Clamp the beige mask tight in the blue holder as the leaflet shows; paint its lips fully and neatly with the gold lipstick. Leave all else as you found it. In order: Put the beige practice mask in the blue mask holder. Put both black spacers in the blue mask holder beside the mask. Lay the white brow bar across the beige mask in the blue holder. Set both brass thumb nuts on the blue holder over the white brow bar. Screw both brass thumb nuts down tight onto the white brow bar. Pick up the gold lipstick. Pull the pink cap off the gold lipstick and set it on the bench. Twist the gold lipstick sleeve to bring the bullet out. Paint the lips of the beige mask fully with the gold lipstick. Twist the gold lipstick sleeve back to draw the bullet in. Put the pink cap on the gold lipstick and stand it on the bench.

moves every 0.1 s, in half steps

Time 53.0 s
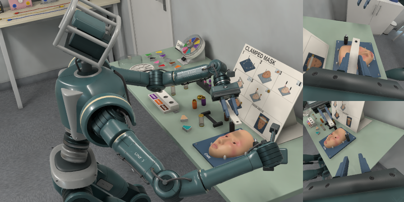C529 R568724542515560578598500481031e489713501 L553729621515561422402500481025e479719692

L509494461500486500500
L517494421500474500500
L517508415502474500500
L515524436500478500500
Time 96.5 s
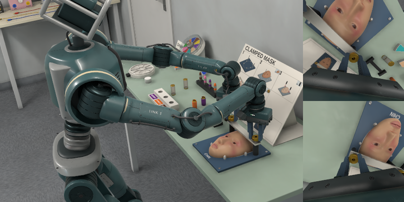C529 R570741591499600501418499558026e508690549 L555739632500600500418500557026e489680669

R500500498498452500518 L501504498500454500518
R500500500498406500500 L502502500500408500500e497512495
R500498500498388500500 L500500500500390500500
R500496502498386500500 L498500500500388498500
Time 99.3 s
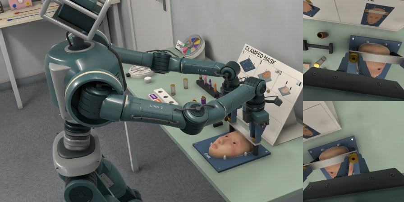C529 R570740591499600500520501402027e511684546 L555740632501600501519500402026e488686667

R501502498502612500500 L500502500500610502500
R501502498502612500500 L500502500500610502500
R501502498502612500500 L500502500500612502500
R501502498502612500500 L500502500500612502500e500496500
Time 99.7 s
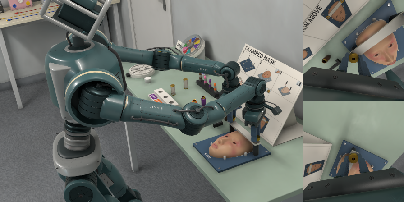C529 R570740591499600500441499419026e510685547 L555740632501600500441500420026e488684669

R501500496502612500500 L500502502500612502500
R501500496503612497500 L502502501500612502500
R501500496501612498500 L502502501500612502500
R501500496502612500500 L502502501500610502500
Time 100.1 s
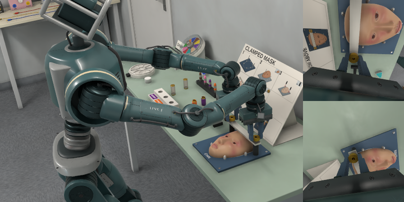C529 R570741591499600500401499489026e509687548 L555740632501600499400500490026e489682669

R499500496502614500500e493516506 L502502501500612502500
R499500496502604500500 L502502501500604502500
R499500496500566500500 L502502501500564500500
L502502501502524500500
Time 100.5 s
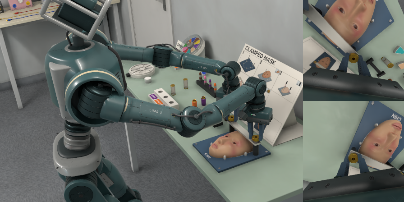C529 R570741591499600501417499556026e508689550 L555740632500600499417501556026e489680670

hold
hold
R499500496498454500518 L502502501500452500518
R497498497498408500500 L502500501500406500500
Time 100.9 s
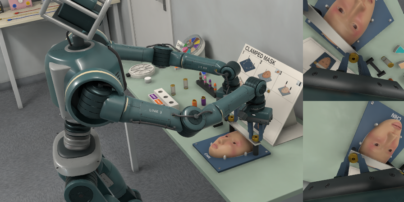C529 R570741591499600500411499547030e508689549 L555740632500600499412500547030e489680670

R500498498498388500500 L502500500502388500500e495514495
R500498500498386500500 L500498500501386498500
R500500500498390500500 L499500502501390498500
R500500500498390500500 L500500502500390500500
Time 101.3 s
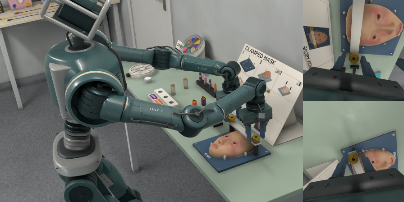C529 R570741591499600500406499466044e510687547 L555740633501600500406501466044e489683669

R500500500498388500500 L500500498500388500500
R502500500498388500500 L500500498500388500500
R500500500498388500500 L500500498500388498500
R500500500498388500500e502496500 L500500500501388498500
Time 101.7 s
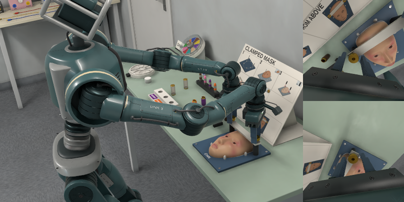C529 R570740591499600500462500407044e511685546 L555740632500600500463500407044e488684668

R500500500498390500500 L500500500502390500500
R500502500499388502500 L500500498500390500500
R502500500500388502500 L500500498500388498500e496516493
R500500500500388500500 L500500500500388498500
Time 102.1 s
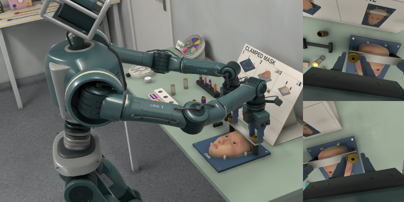C529 R570740591499600500533501406044e511683546 L555740632500600500533500406044e488687667

R500500500498388500500 L500500500500388500500
R500500502498396500500 L502500500500396500500
R500500502500434500500 L500500500500434500500
R500502500500476500500 L500500500502476500500
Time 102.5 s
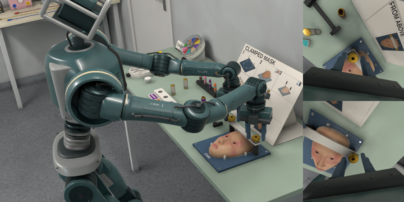C529 R570740591499600501591501458044e512682545 L555740632500600500591500458044e487688665

R500500500
L500500500500500500500
R500500500500508500460 L500500500500508500460
R500500500500546500460 L500502500500546500460
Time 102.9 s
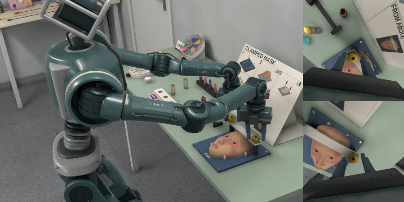C529 R570740591499600501591501458039e512682545 L555740632500600501591500458042e487688665

R500502500502588500461 L498502499498588500460
R500502500502608500500 L498502500500608502467
R501502498502612500500e497514505 L500500500500612502500
R501502498502612500500 L500500500500612500500
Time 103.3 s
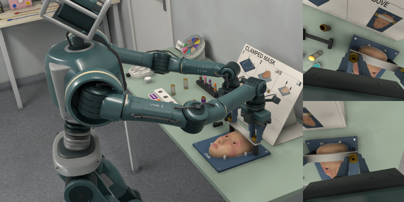C529 R570741591499600501540501408027e511683546 L554740632500600500540500408026e488686667

R501502498502614500500 L500500502500612500500e503496505
R501502498502614500500 L502500501500612502500
R501502498502612500500 L502500501500612502500
R501502498502610500500 L502500501500612502500
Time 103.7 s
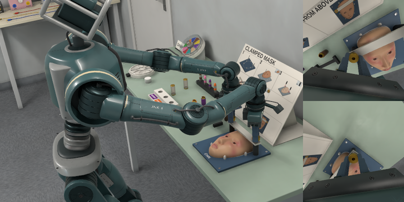C529 R570741591499600500459500409026e510685547 L554740632500600500459500409026e488685668

R501500498502612500500 L502500501500612502500
R500500498501612498500 L502500501500612502500
R500500498501614498500 L502500501500612500500
R500500498502612500500 L502500500500610500500
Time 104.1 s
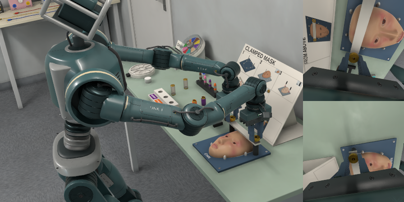C529 R570741591499600500405499470026e510687548 L554740632501600500405500470026e489682670

R500500498504612499500 L502500500500612502500
R500500498501610498500 L504502499500612502500e502496493
R500500498502604500500 L504502499500604502500
R498500499502566500500 L502500500500564500500
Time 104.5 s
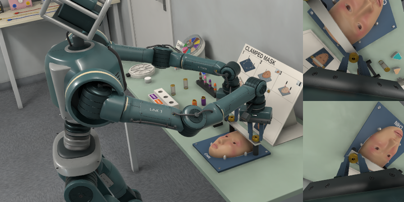C529 R570741591499600501413499549026e509688549 L555740632500600500413500549026e489681669

R498500499500524500500 L502500500500524500500
Re497506503
hold
hold
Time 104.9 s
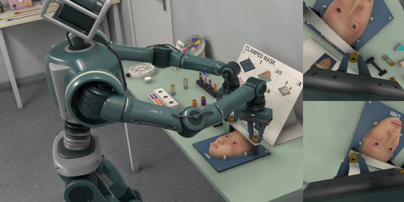C529 R570741591499600501418499558026e508689549 L555740632500600500419500558026e489681670

R498498499498452500518 L502500500500452500518
R498498499498406500500 L502500500500406500500
R500498498498388500500 L500500500500388500500
R502500500498388500500 L498500500500388500500
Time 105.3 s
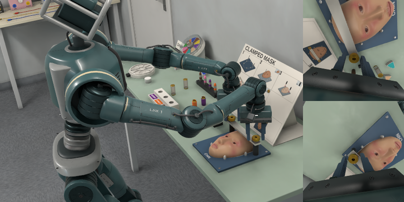C529 R570741591499600501400499507044e509688548 L555740632500600500400500507044e489681669

R500500500498388500500 L499500502500388498500
R500500498498388500500 L498500500500388498500
R501500498498388500500 L498500499500388500500e497514495
R502500500498388500500 L500500498500388500500
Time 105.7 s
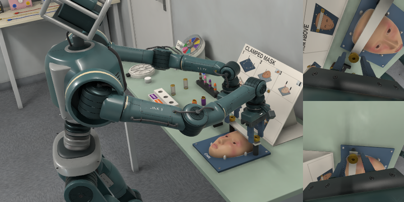C529 R570741591499600500428500431044e510686547 L554740632500600500428500431044e488684669

R500500500498388500500 L500500500502388500500
R500500502500388500500e501498498 L500500500502388500500
R500500502500388500500 L500500498500388498500
R500502500498388500500 L500500498500388498500
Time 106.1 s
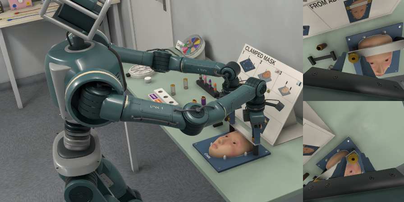C529 R570741591499600501503501400044e511684546 L554740632500600500503500400044e488686668

R502500500498388500500 L500500498500388500500
R500500500498388500500 L501500498500388500500
R500500500498388500500 L501500498500390498500e496514491
R500500502498398500500 L500500500502398500500
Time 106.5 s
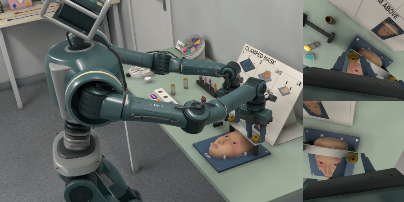C529 R570741591500600500576501436044e511682545 L555740632500600500576500435044e487688666

R499500502500436500500 L500500500500436500500
L500500500500476500500
hold
hold
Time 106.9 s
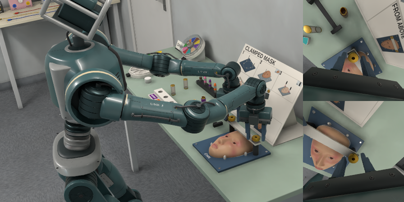C529 R570741591500600501591501459044e512682545 L555740632500600500591500460044e487688665

hold
hold
R500500500500546500460 L500500500500546500460
R500500500500592500460 L500500502500592500460
R500500500502610500460 L500500502500612500460
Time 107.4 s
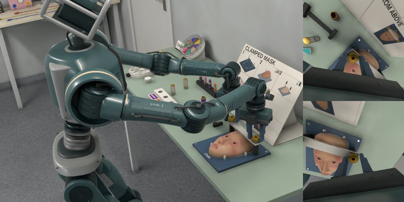C529 R570741591499600500573501431032e512682545 L555740632500600500573500432034e487687666

R500500500502610500500e495512505 L500500502500612502466
R502500500502612500500 L500500500500612500500
R501500498502612500500 L500500500500610500500e501496506
R501500498502612500500 L500500500500610502500
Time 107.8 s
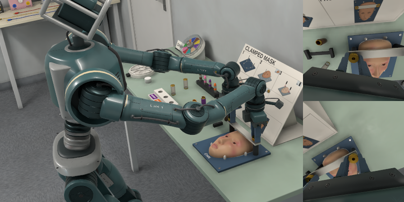C529 R570741591499600500498500400028e511684547 L554740632500600500498500400028e488685668

R501500498502612500500 L502500500500612502500
R500500498502610500500 L502500501500612500500
R500500498502612500500 L502500501498612500500
R500500498502612500500 L502500501500612502500
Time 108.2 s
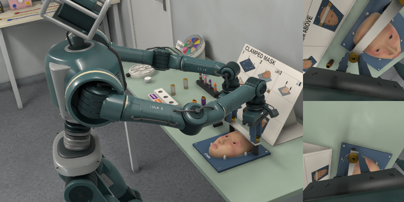C529 R570741591499600500425499434028e510686548 L554740632500600500425500434028e488683669

R500500498502610500500 L502500501500610500500
R500500498501612498500 L502500501500610500500
R500500498501612498500 L502500501500610502500e501498498
R498498499502612500500 L502500501500612502500
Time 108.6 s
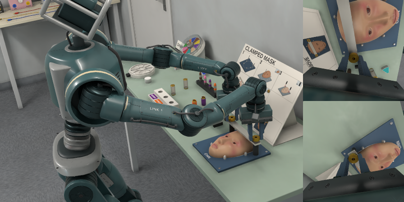C529 R570741591499600501401499511028e509688548 L555740632500600500401500511028e489682669

R498498499502602500500 L502500501500604500500
R498498499500566500500 L502500501500566500500
L502500501500522500500
R498498499500504500500
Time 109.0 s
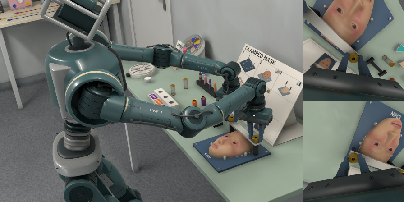C529 R570741591499600501418499557028e509689549 L555740632500600500418500558028e489681670

hold
hold
R498498499498452500516e499502502 L502500501500452500516
R500498498496406501500 L502500501500406500500
